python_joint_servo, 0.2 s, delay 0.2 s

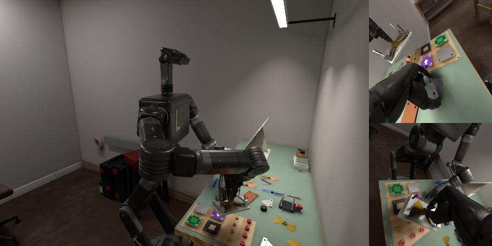R joints 80 60 -88 95 122 -84 -94, 374 -262 998, 0 1 -100, -57 82 1, 0, tips 15 40 124, 16 54 125, 6 45 63, -10 43 56, -22 42 51. L joints 28 8 -56 101 42 -74 -21, 321 -108 864, 0 0 -100, -13 99 0, 45, tips 15 -6 125, 15 -88 126, 6 -43 74, -10 -40 66, -22 -39 59. Torso joints 380. Base. Camera 437 -945 1463, -34 91 -25, 94 35 0
right.servo_j([1.394, 1.046, -1.537, 1.662, 2.125, -1.474, -1.636])
right.gripper.move(0.000)
right.move_thumb(0.015, 0.040, 0.124)
right.move_index(0.016, 0.054, 0.125)
right.move_middle(0.006, 0.045, 0.063)
right.move_ring(-0.010, 0.043, 0.056)
right.move_little(-0.022, 0.042, 0.051)
left.servo_j([0.496, 0.139, -0.980, 1.758, 0.738, -1.291, -0.359])
left.gripper.move(0.045)
left.move_thumb(0.015, -0.006, 0.125)
left.move_index(0.015, -0.088, 0.126)
left.move_middle(0.006, -0.043, 0.074)
left.move_ring(-0.010, -0.040, 0.066)
left.move_little(-0.022, -0.039, 0.059)
torso.move(0.380)
base.move(0.000, 0.000, 0.000)

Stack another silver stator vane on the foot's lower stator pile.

right.servo_j([1.396, 1.046, -1.535, 1.663, 2.126, -1.476, -1.633])
right.move_thumb(0.018, 0.064, 0.113)
right.move_index(0.022, 0.027, 0.111)
right.move_little(-0.021, 0.042, 0.051)
left.servo_j([0.494, 0.141, -0.980, 1.758, 0.739, -1.290, -0.361])
left.gripper.move(0.036)
left.move_thumb(0.015, -0.012, 0.125)
left.move_index(0.015, -0.081, 0.125)
left.move_ring(-0.010, -0.040, 0.067)
